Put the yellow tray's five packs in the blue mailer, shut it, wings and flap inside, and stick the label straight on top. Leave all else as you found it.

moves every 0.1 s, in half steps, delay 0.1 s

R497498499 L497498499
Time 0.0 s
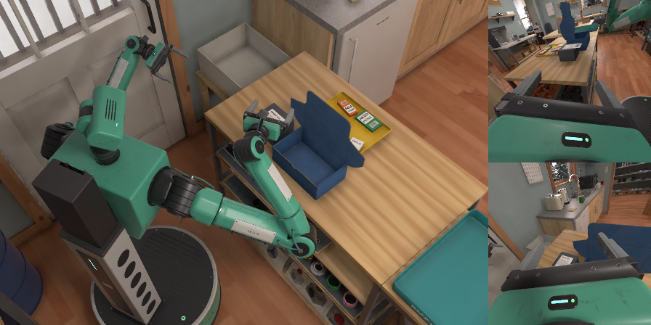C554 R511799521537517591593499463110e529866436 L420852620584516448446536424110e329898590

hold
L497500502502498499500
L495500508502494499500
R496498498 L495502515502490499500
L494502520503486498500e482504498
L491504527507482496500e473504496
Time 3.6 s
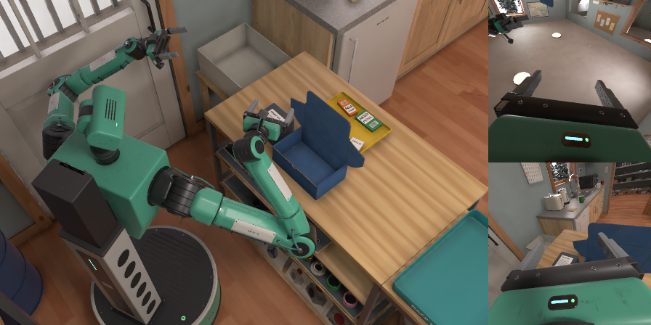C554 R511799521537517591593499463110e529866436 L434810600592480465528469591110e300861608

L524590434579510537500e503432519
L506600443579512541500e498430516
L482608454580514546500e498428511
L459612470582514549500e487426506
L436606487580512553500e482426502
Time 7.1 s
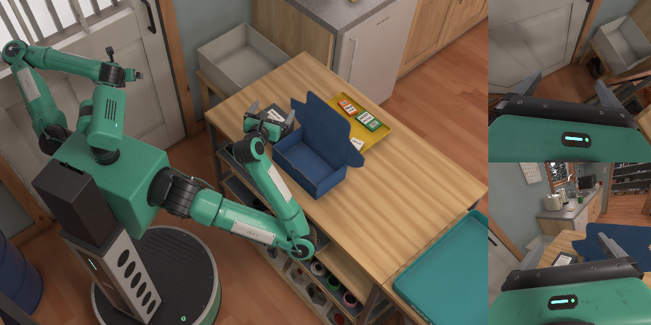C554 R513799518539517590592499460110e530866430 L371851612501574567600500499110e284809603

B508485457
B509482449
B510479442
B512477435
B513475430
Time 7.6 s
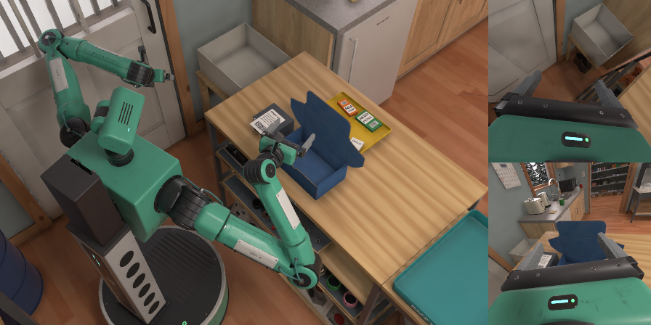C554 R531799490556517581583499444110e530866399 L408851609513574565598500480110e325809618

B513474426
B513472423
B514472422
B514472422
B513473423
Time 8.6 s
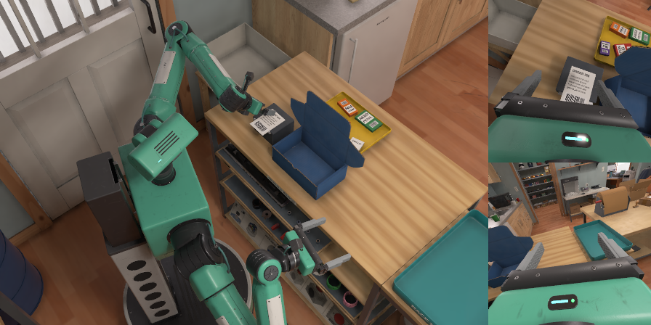C554 R547799392591517537538499408110e499866321 L511851559547574548571500430110e440809615

B508485458
L497498502 B506489467
B504492477
B502496488
hold
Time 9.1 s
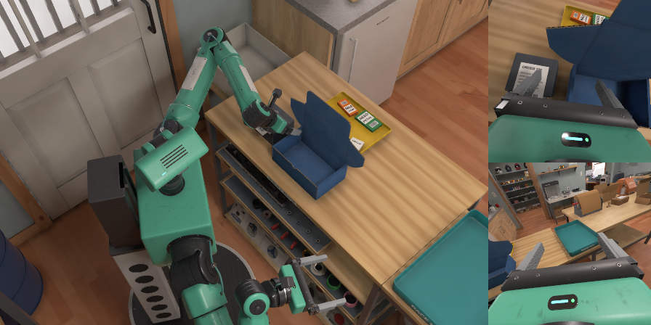C554 R544799374595517527528499404110e488866308 L526851544552574542563500422110e462809607

hold
hold
hold
L503512501500500500460
L508526502500500500460
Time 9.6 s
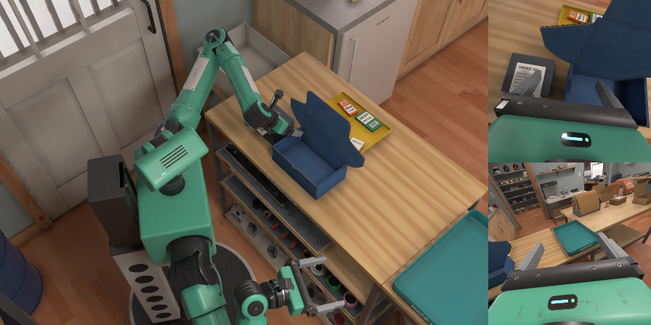C554 R543799374595517527527499404110e487866308 L526852544552574542563500422100e462809607

L509532503500500500460
L508532502500500500460
L506536501500500500464
L506540501
L501544502
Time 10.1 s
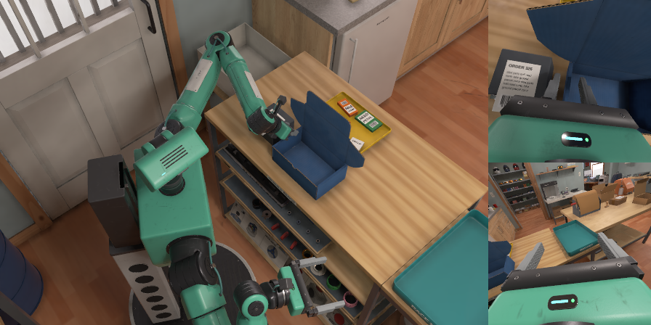C554 R543799374595517527527499404110e488866308 L529861544552574542563500422034e465815607

L498540501e506516501
L498524501e503506501
L497506499
hold
hold
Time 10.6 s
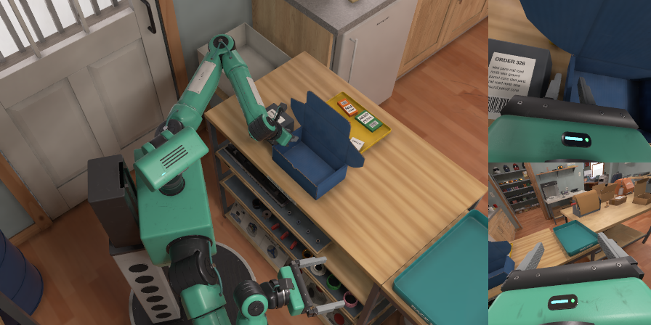C554 R543799374595517527527499404110e488866308 L529868544552574542563500422034e466817607

L498500501500500500466
hold
hold
hold
hold
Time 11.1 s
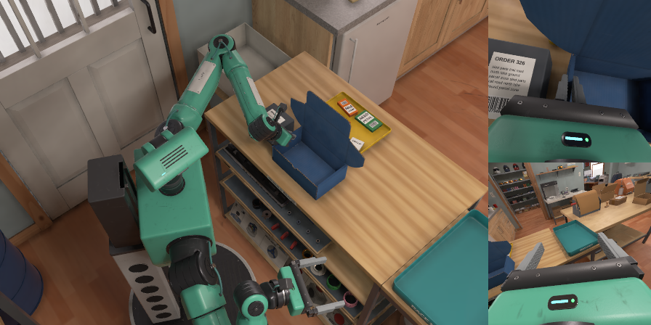C554 R543799374595517527527499404110e487866308 L529868544552574542563500422009e466817607

hold
L508496490
L520496480500502500500
L535496465500504500500
L545498456499504498500
L556498447499506498500e565486457
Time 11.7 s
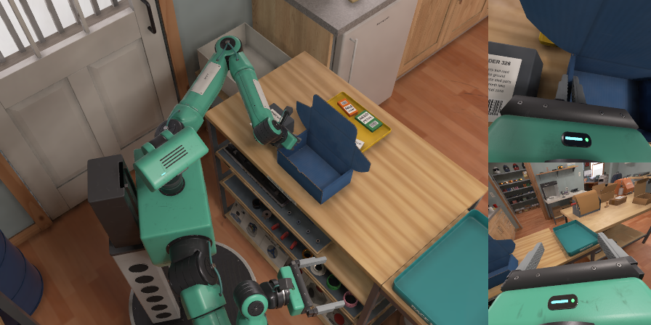C554 R543799374595517527527499404110e487866308 L536868537552575541561500421009e476815601

L560498442499506498500
L562496441499506498500
L563496442499508498500
L567498445499510498500
L569498448499512498500
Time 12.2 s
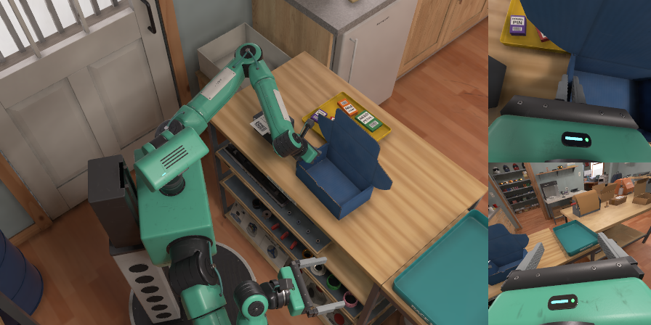C554 R543799374595517527527499404110e487866308 L557868520556575537555500416009e494814588

L573496455499516498500e538496459
L577496464499520498500
L573498474499522498500
L567498482499520498500
L551496491499516498500
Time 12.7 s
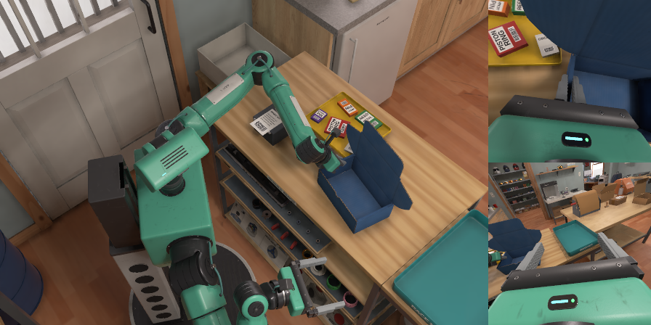C554 R543799374595517527527499404110e487866308 L577868512561575527540500408009e501814579

L534496494499512498500
L517496496
L503498501499502498527
hold
L497498502
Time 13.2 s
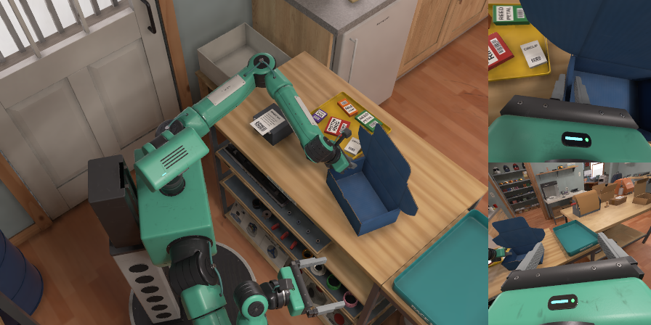C554 R543799374595517527527499404110e487866308 L580868511562574524536500407036e502815579

hold
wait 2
L497468502e496480501
L495438510500504500540e486466507
L485440536500516500540
L478462565501528502540
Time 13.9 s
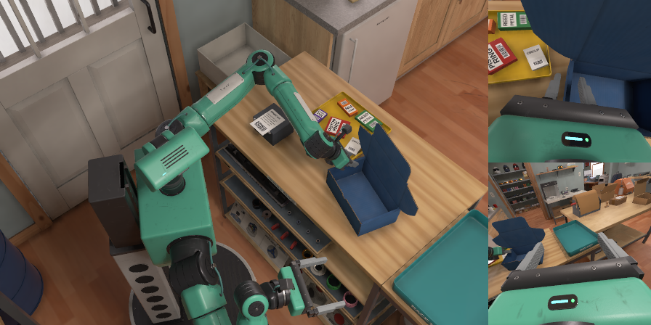C554 R543799374595517527527499404110e488866308 L580860512563574522533500406055e497810583

L483490583501534502536
L494510585498536501500
L502522584499536503500e423528562
L507526584501536502500e430526550
L508530586500536500500e432534546
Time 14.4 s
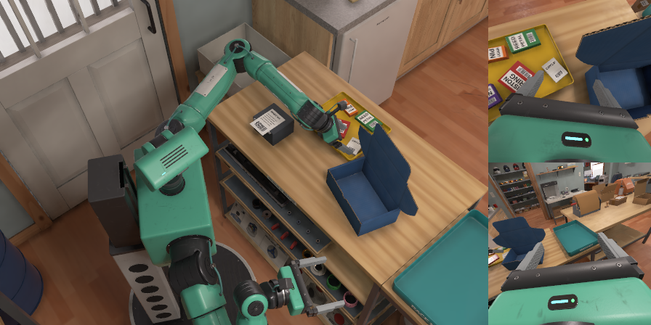C554 R543799374595517527528499404110e487866308 L578861537565576499497501400102e475817602

L508534586498536501500e442530535
L510534584501536502500
L510530582501536502500
L507524569500532500500
L504520554500524500500
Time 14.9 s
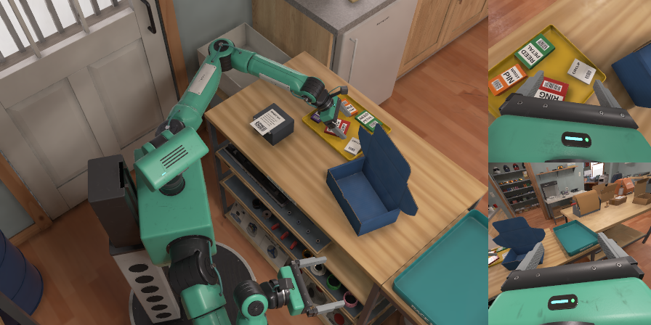C554 R543799374595517527527499404110e487866308 L581870557561577479467500406102e463825609

L502512529
L501502509502504499500
hold
L497496499500500500500
hold
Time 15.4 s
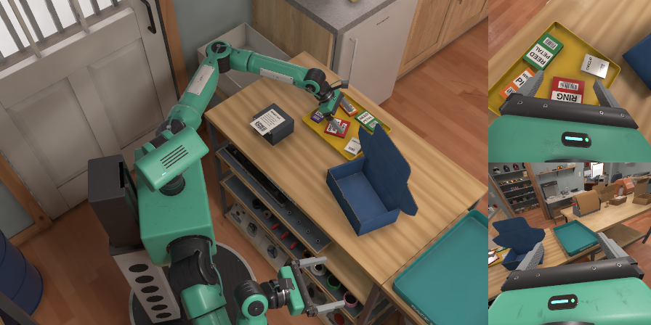C554 R543799374595517527527499404110e488866308 L581872563559576474459500409102e462826610

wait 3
L499498498
hold
L499498498
hold
hold
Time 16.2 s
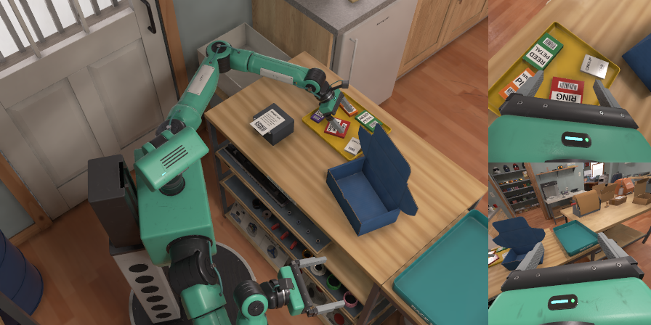C554 R543799374595517527527499404110e487866308 L582872562559577474459500409102e462826609

hold
L494526499
L492552498
L493554500
L496538501
L497520499
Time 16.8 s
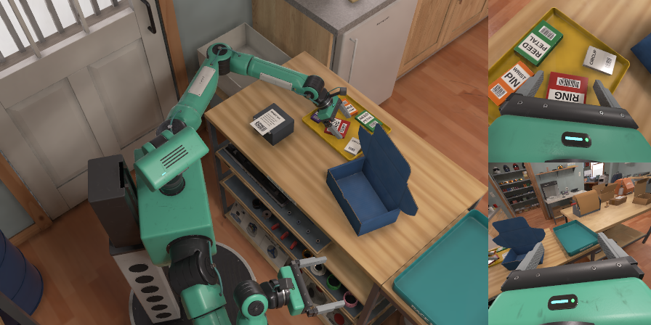C554 R543799374595517527527499404110e487866308 L581882562559577474459500409102e462830610

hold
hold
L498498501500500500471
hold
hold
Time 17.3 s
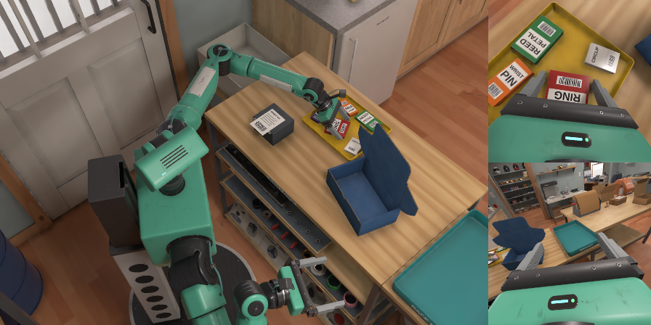C554 R543799374595517527527499404110e487866308 L581883562559577474459500409081e462830610

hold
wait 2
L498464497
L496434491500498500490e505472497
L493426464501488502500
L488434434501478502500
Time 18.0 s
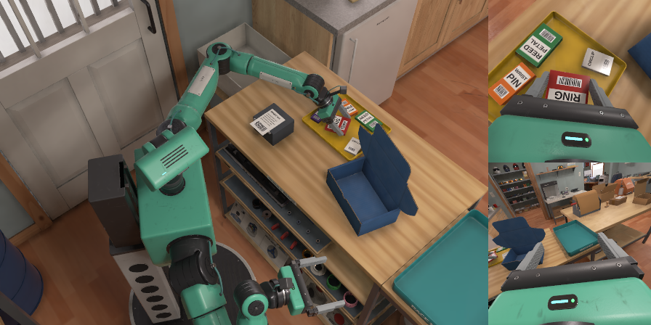C554 R543799374595517527527499404110e488866308 L580872559559577476463500407082e463825609

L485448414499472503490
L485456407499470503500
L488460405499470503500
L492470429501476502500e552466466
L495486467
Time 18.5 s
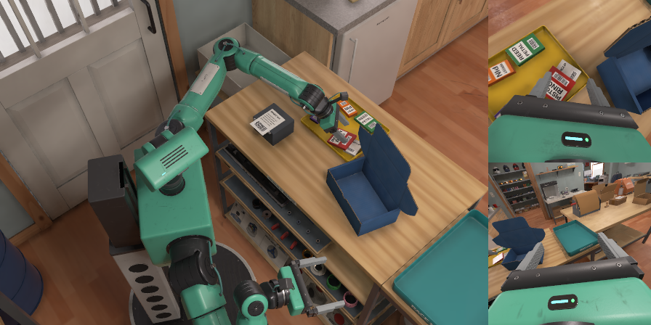C554 R543799374595517527527499404110e488866308 L577861536562578493488500401072e475816602

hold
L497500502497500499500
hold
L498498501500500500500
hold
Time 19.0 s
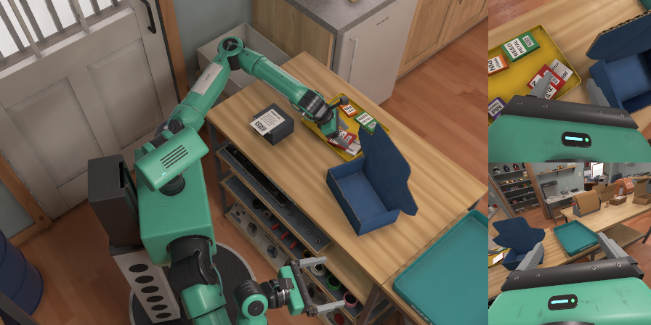C554 R543799374595517527527499404110e488866308 L577861535562578493489499401072e475815602

L498498501500500500521
L500506507500508500500
L502514513502520499500
L504518521501526497500
L504520524501528497500
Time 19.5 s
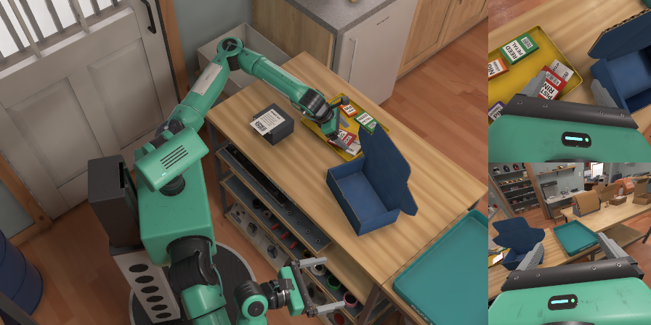C554 R543799374595517527527499404110e488866308 L578863537561578487480500402093e472818604

L504522524502530499500
L504524524502532499500
L505522523502532499500
L504524524500530500500
L504524524501530497500
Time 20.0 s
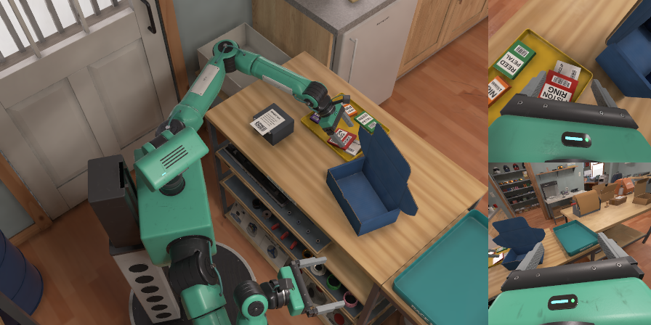C554 R543799374595517527527499404110e488866308 L580870544555578469450501414093e469824606

L504528521501528497500
L502534513500520500500e506518498
L499538506e508512497
L498534501
L498528501
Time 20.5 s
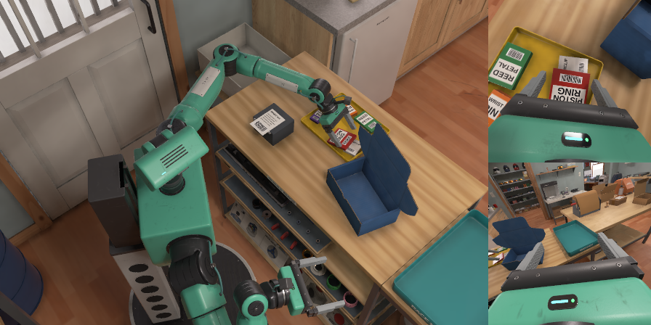C554 R543799374595517527527499404110e488866308 L581879547550577462438502422093e469829607

L497516499
L497504499
hold
L498498501502500499476
hold
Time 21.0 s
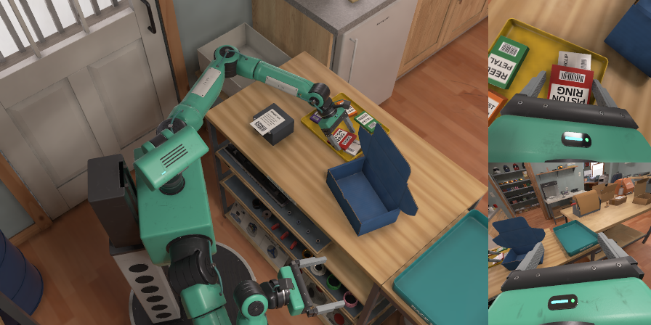C554 R543799374595517527527499404110e488866308 L580882547550577462438502422093e469830607

hold
L497498499
hold
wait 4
L497498502
hold
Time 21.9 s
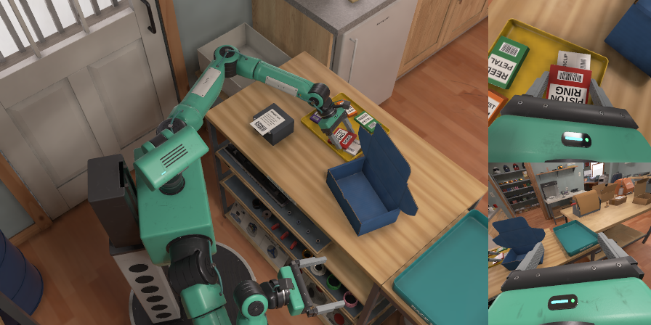C554 R543799374595517527527499404110e488866308 L580882547551578462438503422080e468830607

L498498501
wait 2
L497464499
L495432496500498500500
L489418479499490503500
L481424460501478504500e509458492
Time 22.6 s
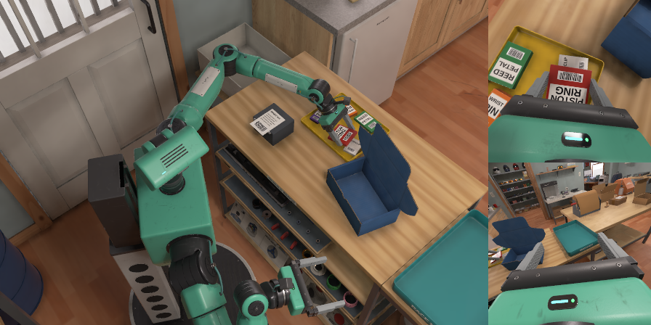C554 R543799374595517527527499404110e488866308 L580871545551578464440502420080e468825607

L476442444501470504500e513450487
L471460433499466506500e521460484
L471470430499464506500e532462476
L477472432499462506500
L484476432500462507500
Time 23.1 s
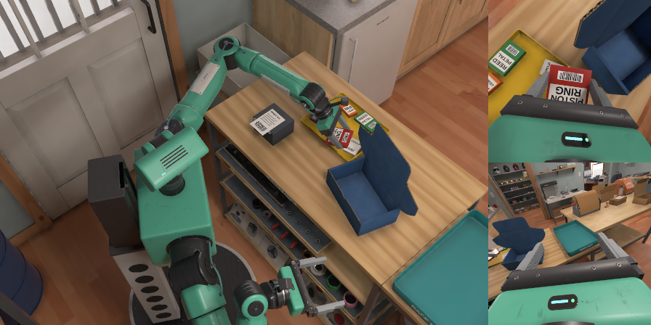C554 R543799374595517527527499404110e487866308 L573859528556580481469499405080e474813602

L492480433500462507500
L505484435501464504500
L516486437501464504500
L529490438499462506500
L539494439499462506500e575472413
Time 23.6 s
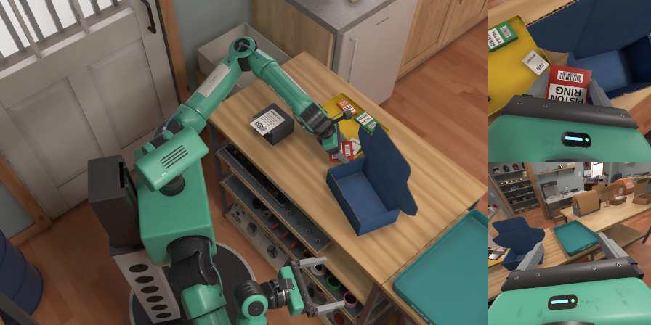C554 R543799374595517527527499404110e487866308 L575856512555583500501499400080e493805585

L546496442499464506500e572476405
L549498444501464504500
L543500453501468504500
L533498462499476503500
L516496480498488501500
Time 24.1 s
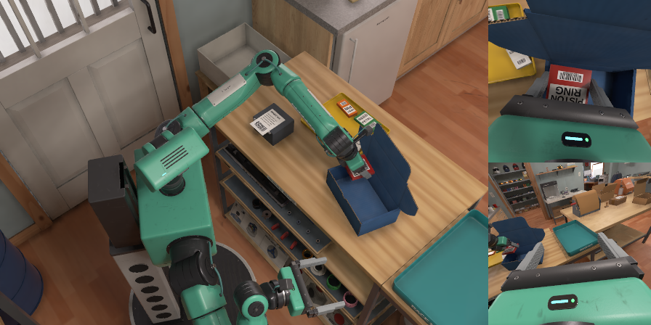C554 R544799374595517527527499404110e488866308 L588856496547586517533500406080e509801562

L502498496500496500500
L498498504
hold
hold
hold
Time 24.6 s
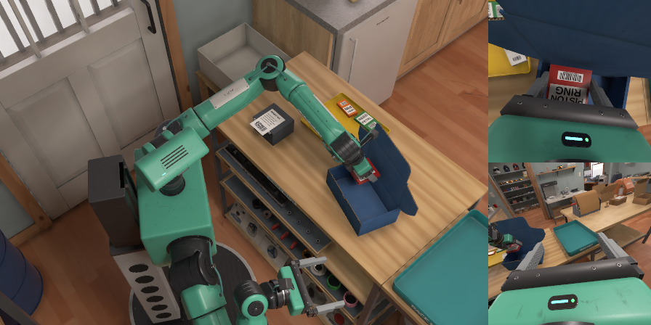C554 R543799374595517527527499404110e488866308 L590856495546587519537500407080e510801560

L498524501
L499552503
L499568503
L498574501
L498576501e512538497
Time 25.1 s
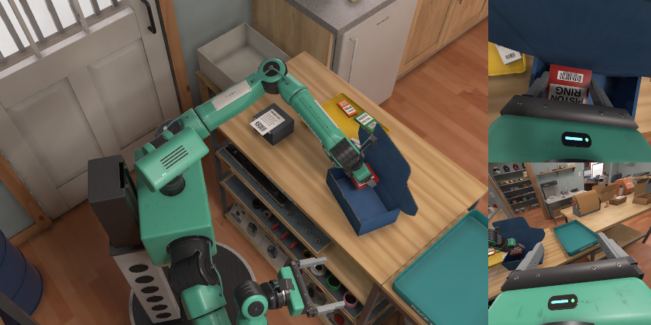C554 R543799374595517527527499404110e487866308 L590870495546587519537500407080e512808560

L498572501e509532496
L497558502
L496538501
L497518499
L498502501499500498511
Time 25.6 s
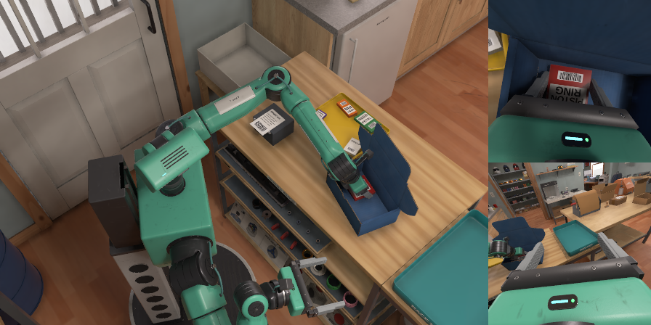C554 R543799374595517527527499404110e488866308 L590884495546587519537500407080e514814560

hold
hold
hold
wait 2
L498468501
L498434501
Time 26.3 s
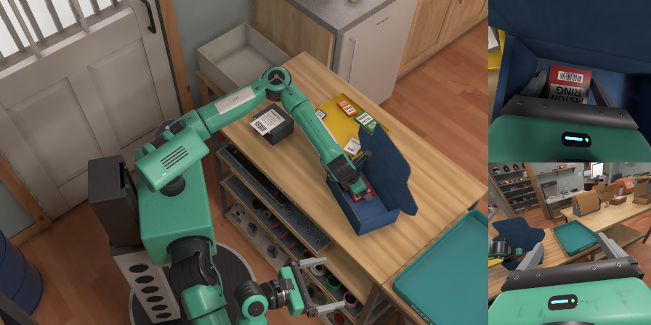C554 R543799374595517527527499404110e487866308 L590883495547586518537500407091e513813560

L496410501
L493402504500500500497
L487414520500508500500e477458520
L479432538501520497500
L470460553499528496500
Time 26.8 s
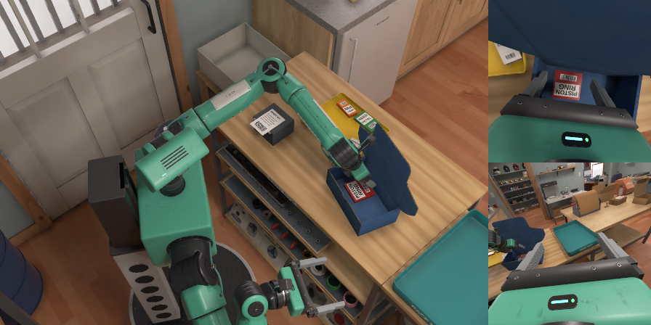C554 R543799374595517527528499404110e488866308 L588858499549586515530500405088e507802566

L464484562498532494500
L463494565498536494500
L467498562498536494500
L476502561500534493500
L484508560500534493500e439528564
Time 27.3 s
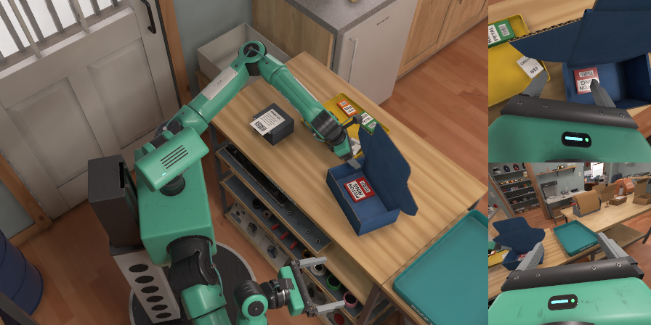C554 R543799374595517527528499404110e488866308 L580856514556583499501498400088e490807589

L494516557498536494500e446528552
L503522556499536496500
L513528553498536494500
L522534552498536494500
L528540551500534493500
